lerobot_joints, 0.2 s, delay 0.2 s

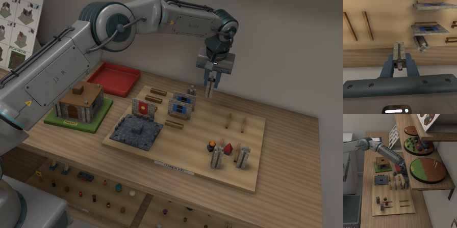R joints 18 58 -22 50 28 65 -44, 716 -308 127, 21 2 -98, -9 100 0, 23. Torso joints 533. Camera -165 -442 685, 75 22 -63, 35 -93 9
{"j1.pos": 18.4, "j2.pos": 58.0, "j3.pos": -21.6, "j4.pos": 50.3, "j5.pos": 27.7, "j6.pos": 65.3, "j7.pos": -44.0, "grip.pos": 21, "t1.pos": 532.7}

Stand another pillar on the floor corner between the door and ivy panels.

{"j1.pos": 11.5, "j2.pos": 44.2, "j3.pos": -22.2, "j4.pos": 69.2, "j5.pos": 25.4, "j6.pos": 60.3, "j7.pos": -43.5, "grip.pos": 0, "t1.pos": 532.7}
